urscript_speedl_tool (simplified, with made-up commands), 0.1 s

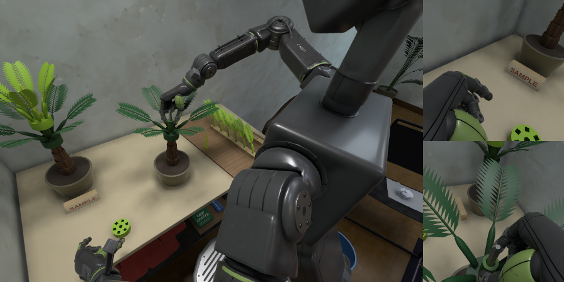R -108 439 594, -2 92 -40, -100 1 10, 8, tips 16 30 124, 15 63 125, 6 44 64, -10 43 58, -22 41 52. L -266 661 262, -1 62 78, 100 0 1, 56, tips 15 2 124, 15 -95 125, 6 -43 75, -10 -40 66, -21 -39 60. Base. Camera 745, 6 66 75, 100 -9 0

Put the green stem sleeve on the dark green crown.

right: speedl(in_tool([-0.004, -0.003, -0.032, 0.00, 0.00, 0.00]), a=5)
right: rq_move(221)
right: set_thumb([0.000, 0.000, 0.000])
right: set_index([0.000, 0.011, 0.000])
right: set_middle([0.000, 0.000, 0.000])
right: set_ring([0.000, 0.000, 0.000])
right: set_little([0.000, 0.000, 0.000])
left: speedl(in_tool([0.032, -0.002, 0.065, -0.29, -0.61, 0.32]), a=5)
left: rq_move(122)
left: set_thumb([0.001, -0.011, -0.001])
left: set_index([0.000, 0.021, 0.000])
left: set_middle([0.000, 0.000, 0.000])
left: set_ring([0.000, 0.000, 0.000])
left: set_little([0.000, 0.000, 0.000])
set_base([0.000, 0.000, 0.00])
